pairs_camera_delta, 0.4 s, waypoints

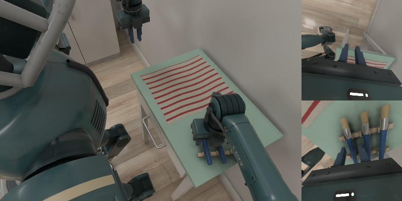R 175 130 583, 2 55 84, 100 -6 1, 36. L -61 -253 741, 2 54 84, 90 -37 22, 21. Base. Camera 705, -1 -55 -84

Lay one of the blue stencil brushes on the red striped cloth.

R: position x=+1 y=+2 z=+6 rotation rx=+0.1 ry=+0.0 rz=+0.0 | L: position x=+0 y=+0 z=+1 | base forward=+0 left=+0 turn_left=+0.0
